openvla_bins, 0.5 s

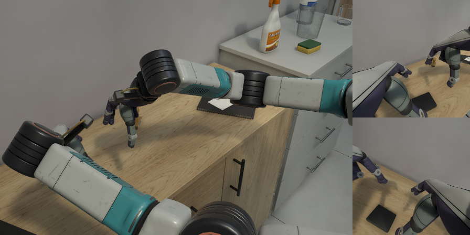R -140 33 826, -16 87 46, -61 -45 65, 93, tips 15 -8 122, 24 102 120, 7 103 123, -8 32 78, -18 32 70. L -202 82 749, 40 49 77, 60 49 -63, 93, tips 15 8 122, 24 -101 120, 6 -103 123, -9 -31 78, -18 -32 70. Camera 689, 0 -82 -57

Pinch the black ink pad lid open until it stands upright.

122 131 120 127 130 128 255 128 128 128 128 128 128 128 128 128 128 128 128 128 128 128 129 128 128 128 128 128 255 128 128 128 128 128 128 128 128 128 128 128 128 128 128 128
